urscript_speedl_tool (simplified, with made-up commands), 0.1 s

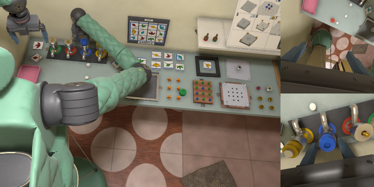R -286 1273 1067, 0 100 0, -100 0 6, 56. L -407 852 707, 0 100 0, 99 0 11, 110. Camera 2200, 5 88 48, 100 -6 0

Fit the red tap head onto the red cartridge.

right: speedl(in_tool([0.071, 0.018, -0.073, -0.01, 0.00, -0.20]), a=5)
right: rq_move(125)
left: speedl(in_tool([0.000, 0.000, 0.000, 0.00, 0.00, 0.00]), a=5)
left: rq_move(0)
